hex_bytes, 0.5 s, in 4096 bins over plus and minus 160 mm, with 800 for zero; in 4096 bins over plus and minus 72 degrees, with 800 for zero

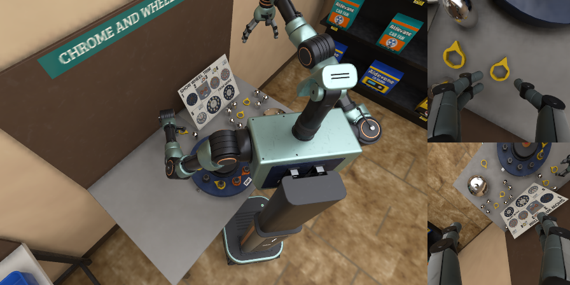R 214 697 959, 0 100 0, -99 0 -13, 126, tips 0 -75 146, 12 74 147, -12 74 147. L -232 1218 724, 0 100 0, -9 0 -100, 52, tips 0 35 146, 12 -34 146, -12 -34 146. Base. Camera 1292, 0 87 50, 100 0 0

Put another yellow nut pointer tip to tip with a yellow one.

8008008008008008000008008008008008008008008008007E5810A6880B8037C994E800800800800800800800800800800800800
